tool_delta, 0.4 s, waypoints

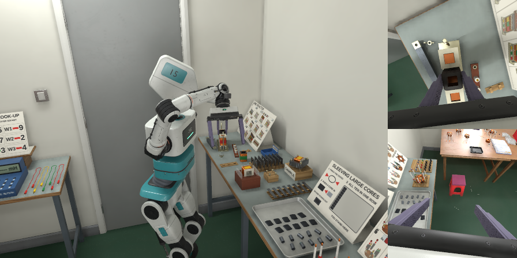R 126 593 1252, 6 77 -64, -100 0 -10, 128. L 176 950 2186, 0 100 0, 100 0 -1, 49. Base. Camera 1060, -2 38 92, 100 5 0

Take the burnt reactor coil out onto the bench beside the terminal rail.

R501501501500500500500 L487503379500500513490 B500500500
